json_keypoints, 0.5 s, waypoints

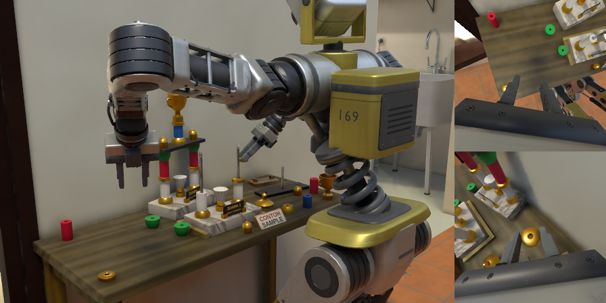R 538 -212 125, 37 60 -71, 85 -52 1, 36. L 318 341 206, 38 -20 -90, -48 -88 0, 40. Base. Camera -617 893 532, 72 -65 -24, -67 -74 -1
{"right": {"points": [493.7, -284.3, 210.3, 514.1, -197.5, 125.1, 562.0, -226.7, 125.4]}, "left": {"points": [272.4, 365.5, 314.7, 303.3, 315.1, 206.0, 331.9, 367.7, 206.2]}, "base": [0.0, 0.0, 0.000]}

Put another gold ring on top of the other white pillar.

{"right": {"points": [450.7, -204.8, 286.0, 486.2, -127.0, 201.2, 503.3, -137.4, 201.2]}, "left": {"points": [272.3, 365.3, 314.5, 303.2, 314.9, 205.8, 331.7, 367.5, 206.0]}}
